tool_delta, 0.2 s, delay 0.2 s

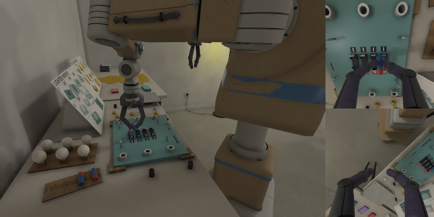R 163 136 898, 0 100 0, -56 0 -83, 29, tips 0 -23 146, 0 23 147. L -118 343 620, 0 100 0, -96 0 -28, 8, tips 0 13 146, 0 -12 146. Base. Camera 425, 0 39 92, 100 -1 0

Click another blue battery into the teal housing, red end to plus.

R500500500500500500500t500500500i500500500 L484479511500500502492t500492497i500511496 B500500500
